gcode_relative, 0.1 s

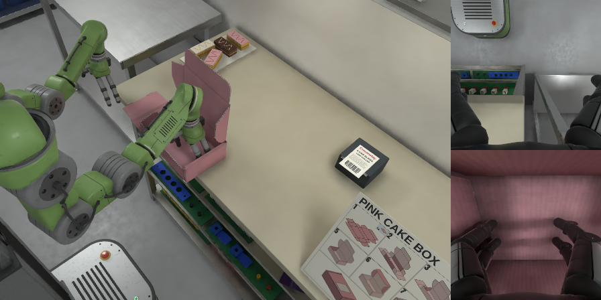R 531 -62 897, 1 0 -100, 1 100 0, 90, tips 18 -53 146, 18 53 147, -18 55 147, -18 -53 147. L 444 403 889, -17 0 -99, 2 100 -1, 126, tips 19 101 127, 18 -101 129, -18 -102 128, -18 103 128. Base. Camera 64 -734 1958, 41 45 -79, 75 -66 2

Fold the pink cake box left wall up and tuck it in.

T1 G91 G1 X0.0 Y0.0 Z0.0 A0.0 B0.0 C0.0 S90.7
T1 M100 (middle) 0.0 -1.2 -0.5
T2 G91 G1 X-0.1 Y-5.1 Z-12.7
